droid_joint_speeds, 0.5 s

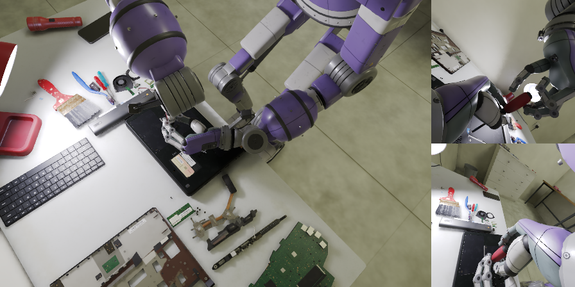R joints 113 4 -103 83 89 -107 -157, 434 -12 157, 3 3 -100, -51 -86 -4, 35, tips 15 21 125, 24 72 126, 7 71 126, -10 40 66. L joints 22 3 -11 85 124 -36 -42, 439 -14 106, 21 -98 -2, -98 -21 -5, 10, tips 16 -30 125, 21 -54 125, 4 -55 125, -10 -35 99. Torso joints 231. Base. Camera 655 340 788, -35 -30 -89, -76 65 8

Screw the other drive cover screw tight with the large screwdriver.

[-0.01, -0.01, 0.00, -0.04, 0.00, 0.00, -0.01, 0.99, 0.003, 0.032, -0.009, -0.003, -0.025, -0.004, -0.002, -0.024, -0.007, 0.000, 0.000, -0.003, 0.00, 0.00, 0.00, 0.00, 0.00, 0.00, 0.00, 0.90, 0.000, 0.000, 0.000, 0.000, 0.000, 0.000, 0.000, 0.000, 0.000, 0.000, 0.000, 0.000, 0.000, 0.000, 0.000, 0.000]
